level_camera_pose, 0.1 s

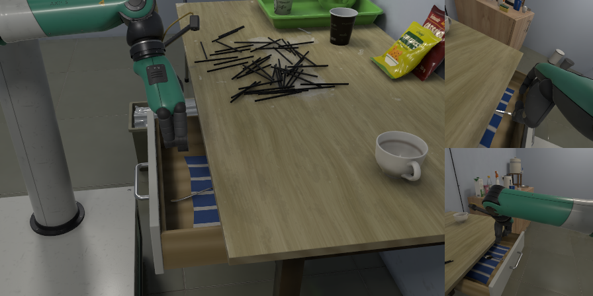R -77 493 748, 18 98 3, 14 0 -99, 10, tips 24 37 133, 26 80 136, 9 54 93. Camera 1255, 0 56 83, 100 0 0
R481623437518598503514500401010t500500500i500500500m500500500

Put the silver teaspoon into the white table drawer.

R480614437518598503514500401010m500500499
